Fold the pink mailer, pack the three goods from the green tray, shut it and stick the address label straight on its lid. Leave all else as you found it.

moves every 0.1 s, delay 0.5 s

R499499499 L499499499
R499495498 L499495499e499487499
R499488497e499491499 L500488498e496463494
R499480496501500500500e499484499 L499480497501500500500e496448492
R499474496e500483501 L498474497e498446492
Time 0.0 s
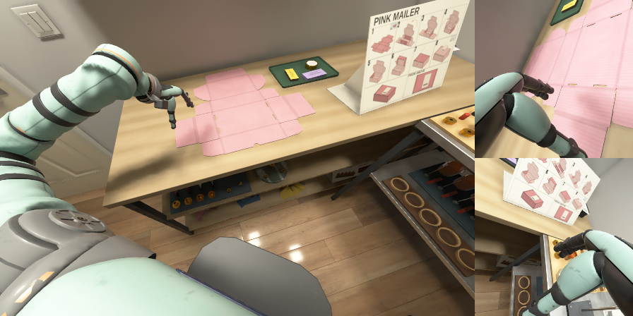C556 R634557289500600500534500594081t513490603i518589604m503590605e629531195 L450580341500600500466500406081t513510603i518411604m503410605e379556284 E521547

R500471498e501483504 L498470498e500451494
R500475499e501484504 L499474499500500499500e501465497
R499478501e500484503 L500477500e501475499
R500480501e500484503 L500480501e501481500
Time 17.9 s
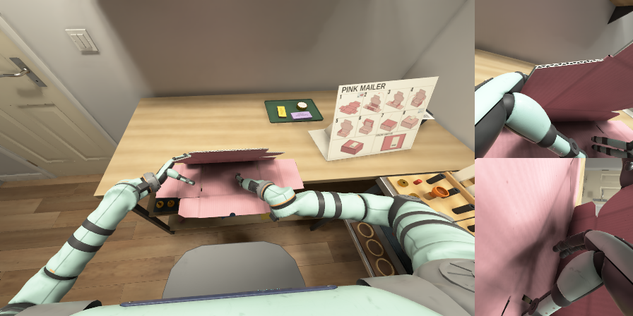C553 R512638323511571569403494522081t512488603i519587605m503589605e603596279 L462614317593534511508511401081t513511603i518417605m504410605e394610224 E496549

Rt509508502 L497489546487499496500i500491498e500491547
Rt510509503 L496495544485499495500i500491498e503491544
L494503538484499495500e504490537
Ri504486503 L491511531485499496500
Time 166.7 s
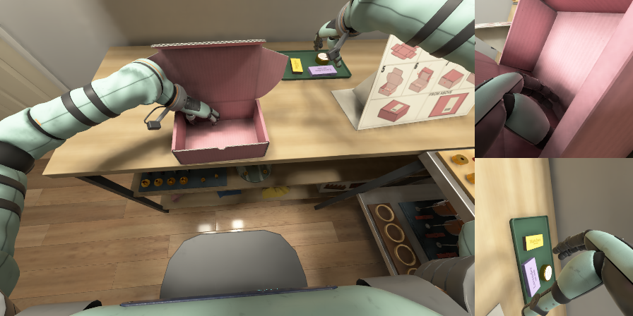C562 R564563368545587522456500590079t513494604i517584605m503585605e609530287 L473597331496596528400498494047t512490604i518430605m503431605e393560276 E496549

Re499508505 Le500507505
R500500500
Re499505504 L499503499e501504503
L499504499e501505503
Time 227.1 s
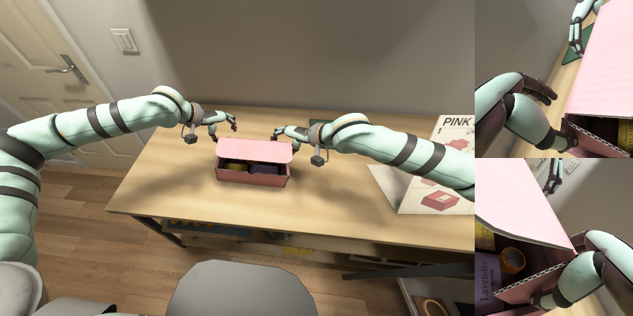C551 R534596337478596517437473572058t512507605i518580605m503575606e618560270 L487586341521597511426523437055t512492604i517425606m503424606e393553291 E506544

Rm500499500 L523495484495484505500t519489503
Rt503499500m500500499 L524508492497491503500t525487504
Rt505498501m500501500 L525518497t532485506
R500499500500500499500t506496501i500502500m500504500 L495497501501501500500t536484506
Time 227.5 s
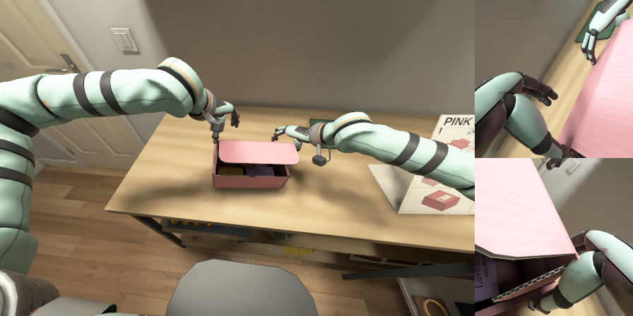C551 R534596337478596516436473572061t511504604i517578605m503576606e619560270 L492573330506600503453506412068t498505602i518425606m503424606e402537298 E506544

Rt512498502i500503500 L486488501501501499500t534483503
Rt513500501 Lt528486498
Rt510501501
Rt511503501 L501499499t514493498
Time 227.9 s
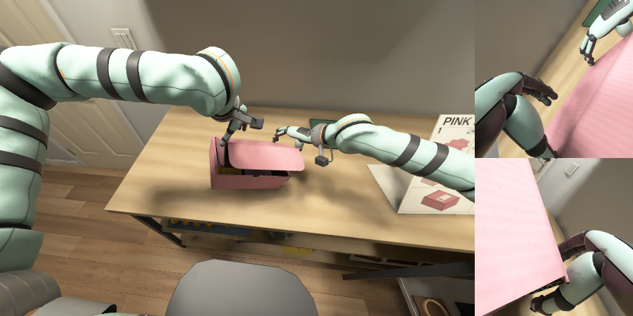C551 R535597337476596516435472571062t506502603i517576605m503575605e619560269 L500573324499600497470497405066t493503600i518425606m503424606e416526303 E506544

Lt512494499
Rt511505501 Lt508495500
Rt511506502 Lt506496501
R498496499t511506502 L498502499500499499500t504495501
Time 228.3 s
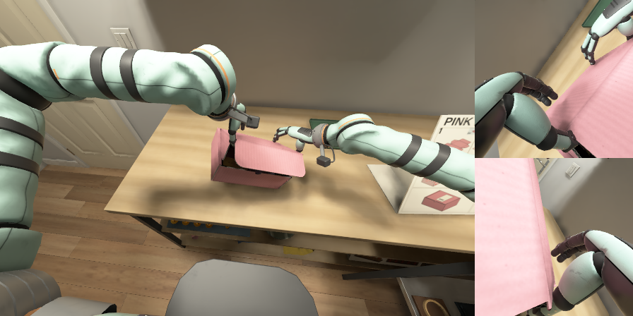C551 R536597337475595516435471570070t509496604i517579605m503579605e620560268 L497571324499600498469498405056t520493603i518425606m503424606e415525302 E506544

R501495499t510507501 L495504498501499497500t503494501
R502495500 L493506498501499496500t502494501
R503495500 L491506498501499496500t500495501
R504495500t503503500 L490507498501499495500t499496501
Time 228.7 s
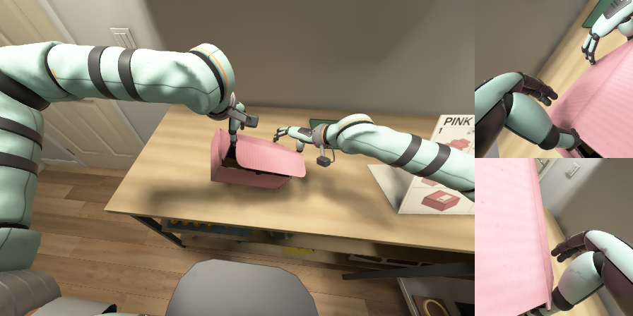C551 R536598337475596516435471570070t511496604i517579605m503579605e620560268 L497571324500600498468498405058t524495603i518425606m503424606e414525302 E506544

R504495501t500501500 L489507498501499494500t498498501
Rt497499500 L488508498500499494500t499500500
Rt496498500 L487509498500499493500t498502500
Rt495497500 L487509497501500493500t497502500
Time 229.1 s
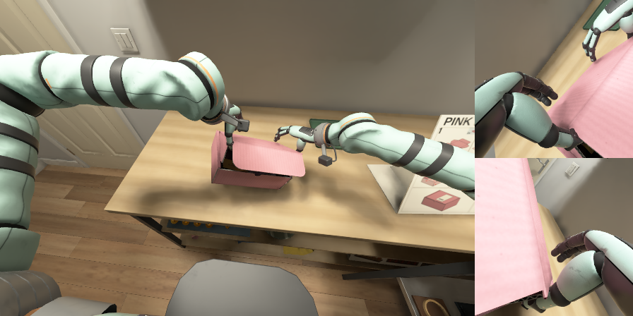C551 R537597337475596516435471570065t519502605i517579605m503579605e620559268 L494573324504600499468500405057t522494605i518425606m503424606e411528301 E506544

Rt495497500 L487509497501500493500t495503500
L486510498501500492500t494503499
R500499499 L487511498501500491500t493503499
L488511498501500489500t494502499
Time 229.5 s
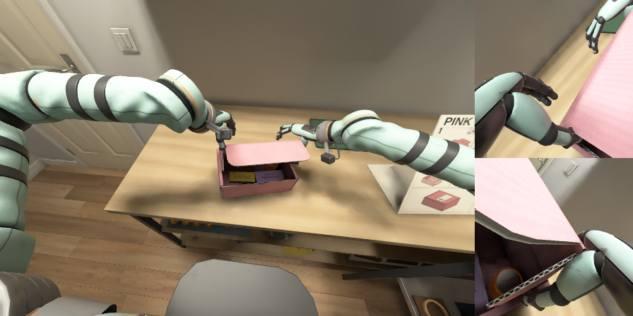C551 R538596338476596516435472571064t519503605i517579605m503579605e621558267 L490577323514599500469504405055t520492605i518425606m503424606e403533297 E506544

L488511498501500489500
L489510498502500489500t499500500
L490509498502500489500t501500500
L491509498501500490500
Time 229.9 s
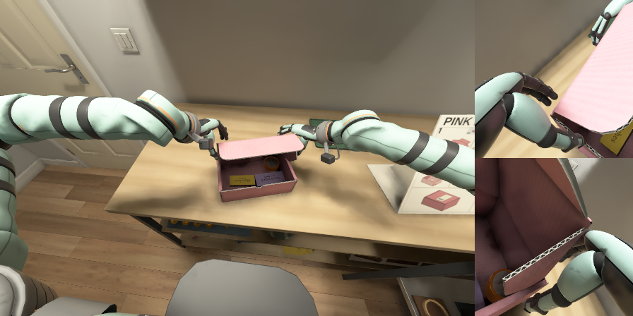C551 R538596338476596516435472571067t513500605i517579605m503579605e620558268 L484581323525597501470509405059t516496605i518425606m503424606e393539291 E506544

L492509498501500492500
L494508498501500493500
L495506498501500494500
L497503499500500496500
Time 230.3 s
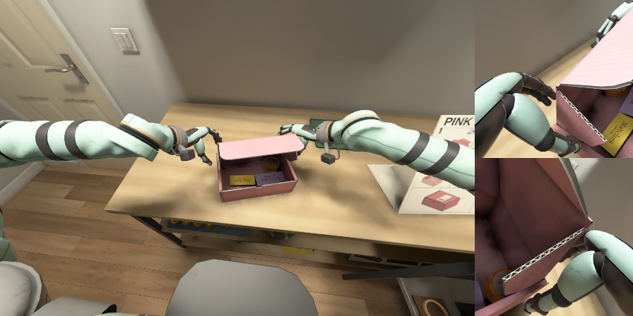C551 R538596338476596516435472571067t513499605i517579605m503579605e621558267 L480586322541591504472516405060t512497604i518425606m503424606e384545282 E506544

hold
hold
hold
R521491496510492495500t500503500i500497500m500497500
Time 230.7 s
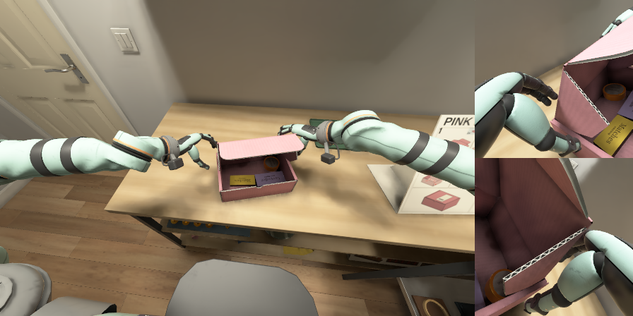C551 R538596338476596516435472571067t513500605i517579605m503579605e621558267 L477590322552585505475521406060t513497604i518425606m503424606e378549275 E506544

R539485490519485491500t500502500m500499500
R536492475514484493500t499500500i500498500m500498500
R524502461505485496500t499502500i500495500m500495500
R514509451498487498500
R506513447495489498500t500505500i500495500m500495500
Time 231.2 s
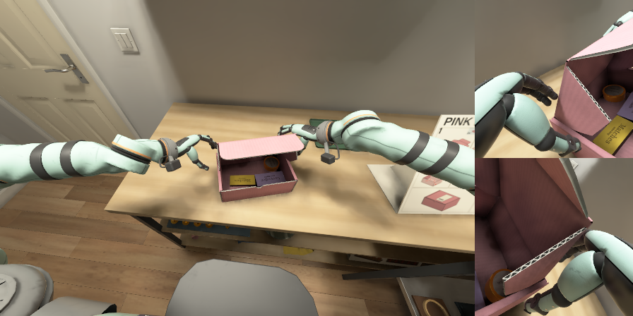C551 R538596338476596516435472571067t513500605i517579605m503579605e621558267 L477591322554584505475522406060t513497604i518425606m503424606e377550274 E506544

R498513454496490497500t500508500i500495500m500495500
R490510465498492495500t500501500i500498500m500499500
R477506485502496491500t500505500i500495500m500497500
R466502502508499488500t500501500m500495500
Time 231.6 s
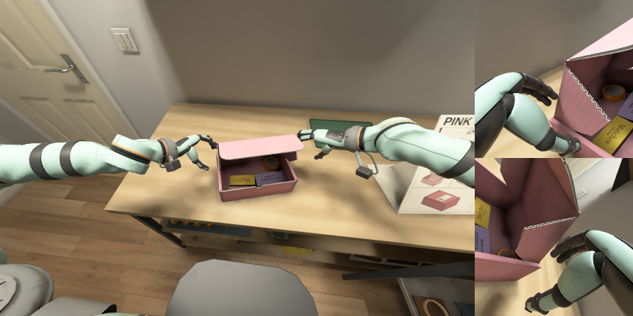C551 R553593329480593530419467549063t513501605i517575605m503576605e630552252 L477591322554584505475522406060t513497604i518425606m503424606e377550274 E506544

R461499512511502487500t500507499i500495500
R462498514511504487500t500509500i500495500m500495500
R471500512510507490500t500509500i500495500m500495500
R481504510509510493500t500504500i500495500m500495500
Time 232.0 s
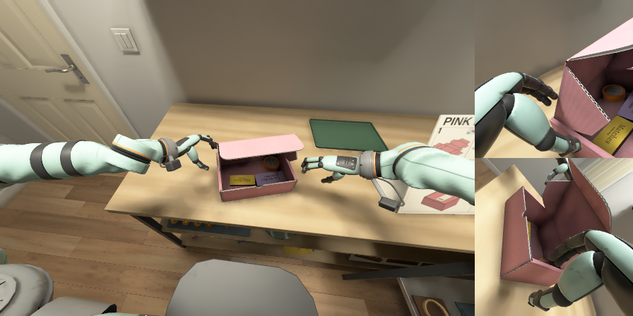C551 R553599310481595523411473538050t513507605i517569605m503570605e633548242 L477591322554584505475522406060t513497604i518425606m503424606e377550274 E506544

R489507509508512494500t500505500i500495500m500495500
R493509509507513495500t500503499i500498499m500499499
R494510510506514496500t501508498i500495499m500498499
R494511510506514496500t500504500i500496500m500495500
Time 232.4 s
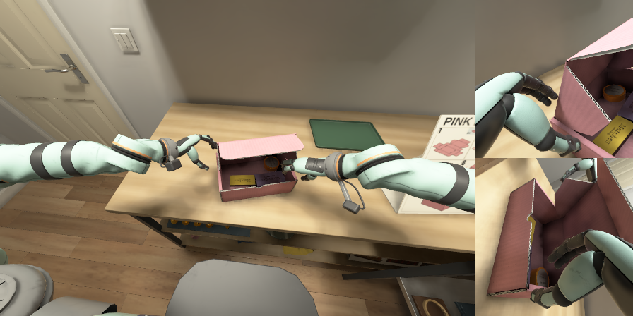C551 R538600313499593536408485536040t513513605i517564605m503565605e626557259 L477591322554584505475522406060t513497604i518425606m503424606e377550274 E506544

R494511510506514496500m500496501
R494510509506514496500t500502501i500497501m500496501
R495511509506514496500t500504500i500496500m500495500
R495511510506514496500t500505500i500495500m500494500
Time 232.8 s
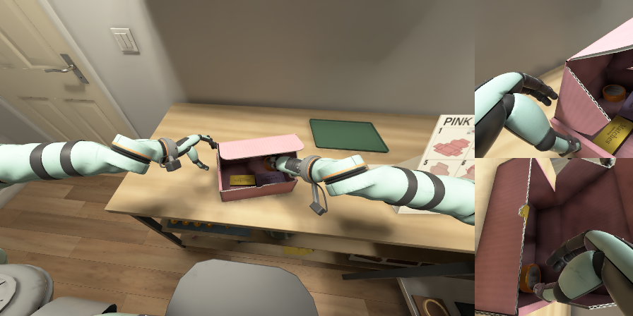C551 R532603319515588546414488550028t513519605i517558605m503560605e617568269 L477591322554584505475522406060t513497604i518425606m503424606e377550274 E506544

R495511510505514495500t500505500i500494500m500494500
R495511509505513495500t500505500i500495500m500494500
R496510511504510496500t500505500i500494500m500494500
R499508513502506497500t500505500i500494500m500494500
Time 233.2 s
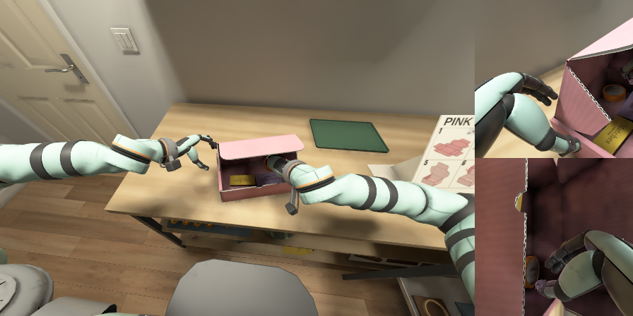C551 R530607324529582549426487566020t513523605i517554605m503556606e607579275 L477591322554584505475522406060t513497604i518425606m503424606e378550274 E506544

R504506513499500498500t500505500i500495500m500494500e501491506
R506505512497494499500t500505500m500496499
R505507508t500504499i500495499
R502508503t500508497i500493497m500497498
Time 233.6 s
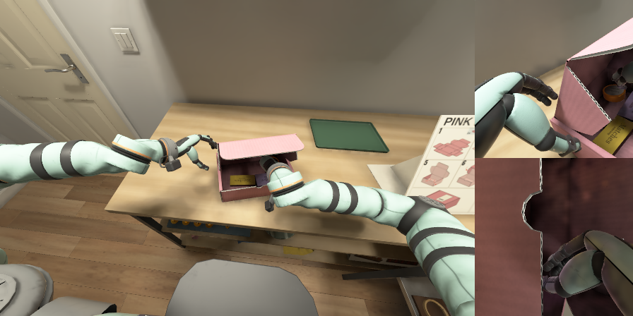C551 R527612328544576548441485579008t513529605i517548606m503549606e595589277 L477591322554584505475522406060t513497604i518425606m503424606e378550274 E506544

R498504500t500506498i500495498m500498499
R494500498t500505499i500497499m500499500
R492500497t501504499
R492500498
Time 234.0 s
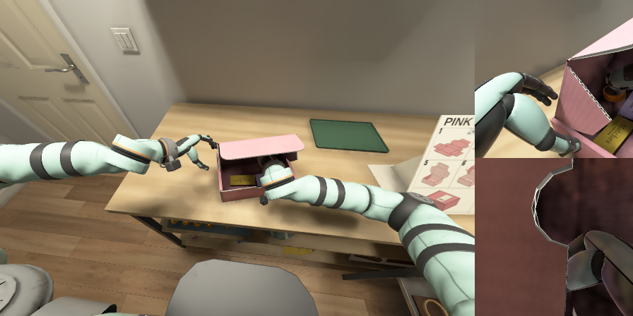C551 R528615335547575547441487580000t513534605i517544606m503542606e594587279 L477591322554584505475522406060t513497604i518425606m503424606e378550274 E506544

hold
R499500499
Rt500503498i500498499
R500500498
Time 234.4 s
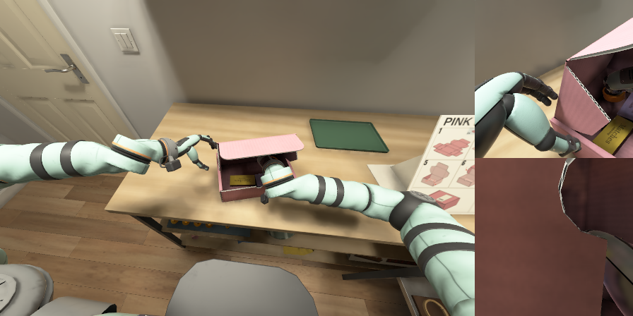C551 R527618336546575547440487579000t512535605i518542605m503541605e593587280 L477591322554584505475522406060t513497604i518425606m503424606e378550274 E506544

Rt500504498
R501500499
R504498501
R507497502499499500500t501504499
R510497502
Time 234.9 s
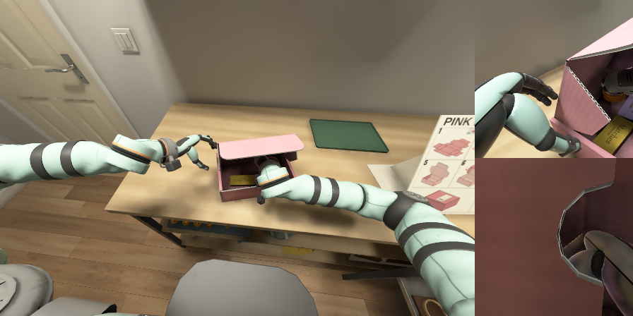C551 R525618336546575547440487579000t512534605i518542605m503541605e591588280 L477591322554584505475522406060t513497604i518425606m503424606e378550274 E506544

R510499501
R506502499
R502504499
R498504498
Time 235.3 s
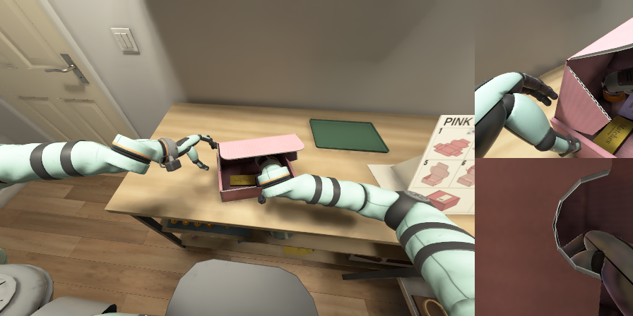C551 R526617336546575547440487579000t512534604i518542605m503541605e592588280 L477591322554584505475522406060t513497604i518425606m503424606e378550274 E506544

R494504498500500500500e494501503
R491503498
R491503498
R494503498
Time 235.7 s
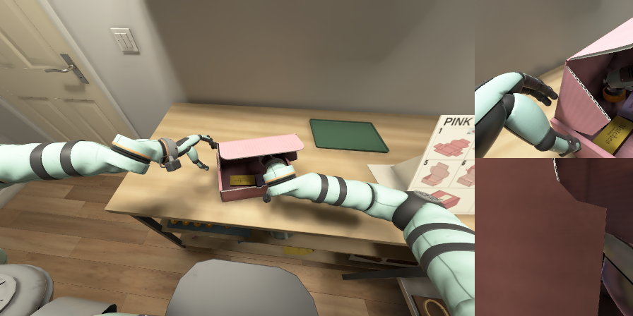C551 R529618337546575547439487579000t512535604i518542605m503541605e595586279 L477591322554584505475522406060t513497604i518425606m503424606e378550274 E506544

hold
Rt501504498
Ri500501500
R499501498
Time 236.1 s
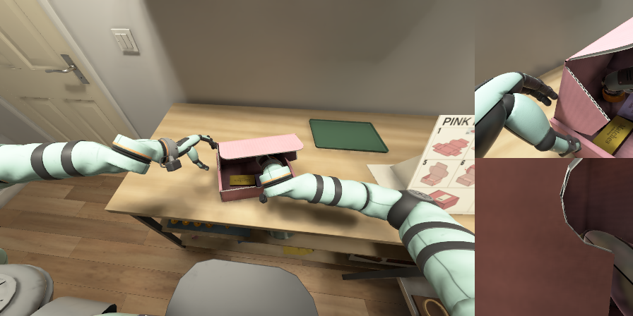C551 R526618337546575548439487579000t512534604i518540604m503541605e592587281 L477591322554584505475522406060t513497604i518425606m503424606e377550274 E506544

R498496496499501501500t500502499i501503501m500502500
R498491494498502501500t500498500i501506501m500505500
R497492491497506503500t500492501i501510501m500508500
R496496489495510506500t500495500i500506500m500506500
R495499488494511507500t500492500i500508500m500508500
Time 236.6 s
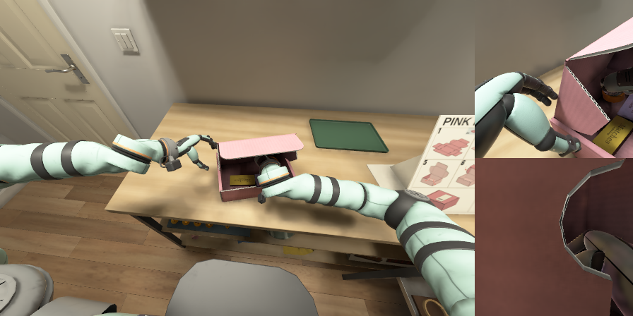C551 R525618337546575548439487579000t512533604i518540604m503541605e591587281 L477591322554584505475522406060t513497604i518425606m503424606e378550274 E506544

R496500488494511507500t500497500i499503500m500504500e485514496
R497500488495512507500t501494500i500506500m500507500
R497501488495512507500m500504500
R498502488496511507500t501494501i500506500m500507501
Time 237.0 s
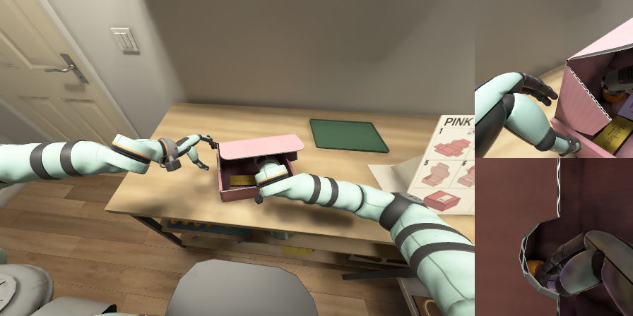C551 R524616333546578541445488583005t512530604i519548606m503547605e590589280 L477591322554584505475522406060t513497604i518425606m503424606e378550274 E506544

R499502488498510507500t500497501i499503500m500503501
R499501490499508506500t500495500i499505500m500506500
R499500493498506504500t500498500i500502500m500502500
R500501495498504503500t500495500i500505500m500506500
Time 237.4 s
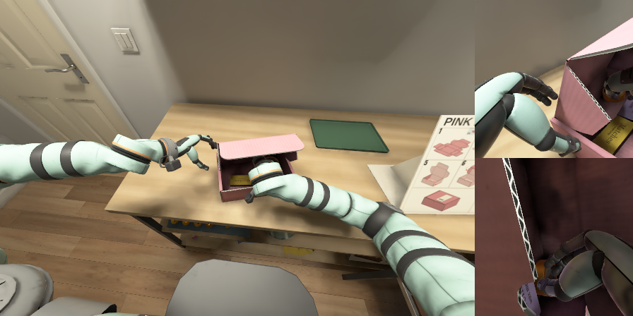C551 R522617328543587526462491592017t512524604i518554605m503554605e583597277 L477591322554584505475522406060t513497604i518425606m503424606e378550274 E506544

R500501497499503502500t500498500i500502500m500502500
R501500498499502500500t500494500i500506500m500506500
R501500499499501500500t500498500i500502500m500502500
R500500499499501501500t500493500i500506500m500506500
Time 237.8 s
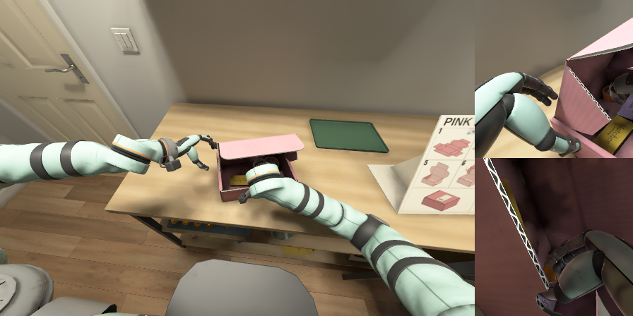C551 R521618323537591517476492597028t512519604i518560605m503559605e578604273 L477591322554584505475522406060t513497604i518425606m503424606e378550274 E506544

R500500498499502501500t500498500i500502500m500502500
R500500498498502501500t500493500i500507500m500507500
R501500499t500498500i500502500m500502500e500499502
R501502498499501501500t501494500i500505500m500505500e502498502
